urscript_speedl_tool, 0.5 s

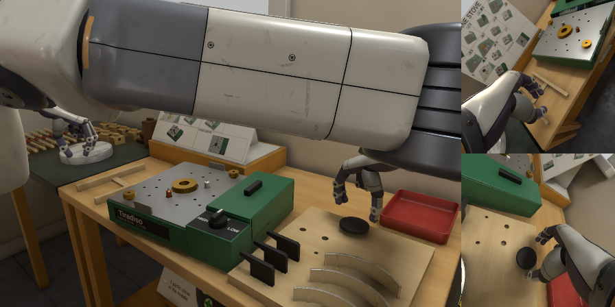R 244 330 576, 0 100 0, -43 0 90, 68, tips 15 5 124, 23 88 125, 6 88 125, -10 40 66, -21 39 60. L -404 268 787, 0 100 -1, -93 0 -36, 24, tips 15 -28 124, 24 -67 125, 6 -67 125, -10 -40 66, -22 -39 60. Base. Camera 1186, -1 34 94, 100 3 0

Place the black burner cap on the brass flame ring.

speedl(in_tool([0.003, 0.000, 0.066, 0.00, 0.00, -0.01]), a=5) # right
rq_move(75) # right
set_thumb([0.000, 0.000, 0.000]) # right
set_index([0.000, 0.000, 0.000]) # right
set_middle([0.000, 0.000, 0.000]) # right
set_ring([0.000, 0.000, 0.000]) # right
set_little([0.000, 0.000, 0.000]) # right
speedl(in_tool([0.000, 0.000, 0.000, 0.00, 0.00, 0.00]), a=5) # left
rq_move(191) # left
set_thumb([0.000, 0.000, 0.000]) # left
set_index([0.000, 0.000, 0.000]) # left
set_middle([0.000, 0.000, 0.000]) # left
set_ring([0.000, 0.000, 0.000]) # left
set_little([0.000, 0.000, 0.000]) # left
set_base([0.000, 0.000, 0.000])
